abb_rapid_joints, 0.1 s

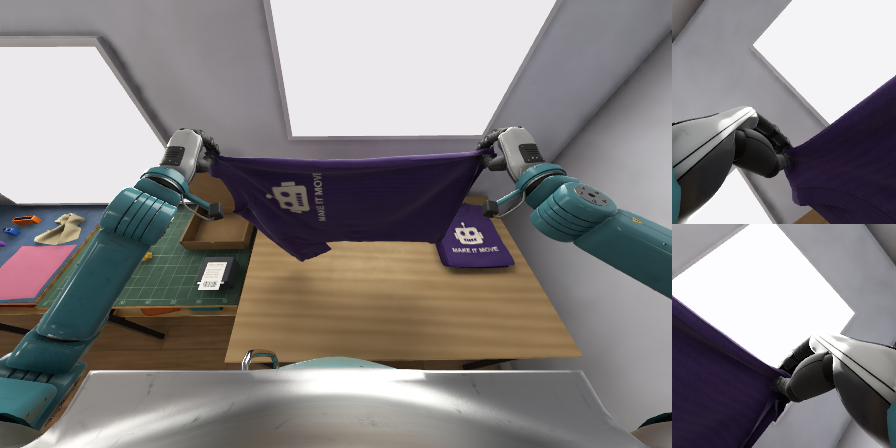R joints 21 70 -33 125 -14 -43 83, 523 -328 552, 76 1 -65, 65 1 76, 0, tips 16 41 123, 20 56 125, 6 55 125. L joints 11 39 -13 130 -6 -51 44, 517 272 552, 76 1 -64, -64 -1 -76, 0, tips 10 -44 122, 21 -54 125, 5 -58 126. Torso joints 559. Base. Head 0 52. Camera 90 0 850, 62 0 -79, 0 -100 0
T_ROB_R: MoveAbsJ [21.1,70.1,-32.5,125.1,-14.3,-43.3,83.3], vmax, fine, tool0;
T_ROB_R: g_MoveTo 0.0;
T_ROB_R: Set_thumb [16.1,41.2,123.3];
T_ROB_R: Set_index [20.4,55.6,125.5];
T_ROB_R: Set_middle [5.7,55.5,125.3];
T_ROB_L: MoveAbsJ [10.8,38.5,-13.0,129.8,-6.5,-50.8,44.2], vmax, fine, tool0;
T_ROB_L: g_MoveTo 0.0;
T_ROB_L: Set_thumb [10.2,-43.9,122.3];
T_ROB_L: Set_index [20.9,-54.4,124.7];
T_ROB_L: Set_middle [4.8,-57.6,125.6];
Set_torso [559.4];
Set_base [0.0,0.0,0.0];
Set_head [0.0,52.0];

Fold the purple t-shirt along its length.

T_ROB_R: MoveAbsJ [21.0,70.1,-32.5,125.1,-14.4,-43.3,83.4], vmax, fine, tool0;
T_ROB_R: Set_thumb [20.8,77.7,102.2];
T_ROB_R: Set_index [19.4,28.6,111.3];
T_ROB_R: Set_middle [4.6,42.6,118.5];
T_ROB_L: Set_thumb [20.3,-77.7,102.5];
T_ROB_L: Set_index [19.5,-31.0,112.2];
T_ROB_L: Set_middle [4.9,-43.6,118.2];
Set_base [0.0,-0.1,0.0];
